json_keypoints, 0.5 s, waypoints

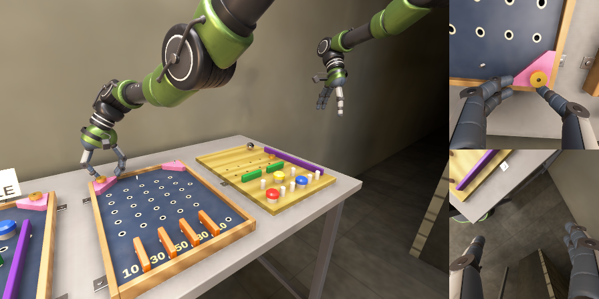R 686 -51 185, 0 0 -100, 100 0 0, 126, tips 0 -75 146, 12 74 147, -12 74 147. L 463 740 36, 0 0 -100, -53 85 0, 37, tips 0 28 146, 12 -25 146, -12 -25 147. Base. Camera -129 412 336, 93 -5 -36, -5 -100 0
{"right": {"points": [686.7, -50.4, 305.1, 613.2, -50.8, 185.3, 759.3, -50.8, 184.8], "thumb": [0.0, -74.8, 145.6], "index": [11.5, 73.6, 146.7], "middle": [-11.5, 73.6, 146.7]}, "left": {"points": [462.5, 739.9, 156.2, 447.8, 764.0, 36.2, 478.0, 716.1, 36.2], "thumb": [0.0, 28.4, 146.0], "index": [11.5, -25.3, 146.2], "middle": [-11.5, -25.4, 146.7]}, "base": [0.0, 0.0, 0.000]}

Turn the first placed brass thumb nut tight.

{"right": {"points": [686.6, -51.4, 305.2, 613.1, -51.6, 185.4, 759.2, -51.6, 184.9]}, "left": {"points": [470.7, 726.0, 155.5, 458.0, 745.7, 35.4, 483.5, 705.7, 35.6], "thumb": [0.0, 19.1, 144.1], "index": [11.5, -25.4, 146.1], "middle": [-11.5, -25.9, 146.6]}, "base": [-0.1, -0.3, 0.000]}
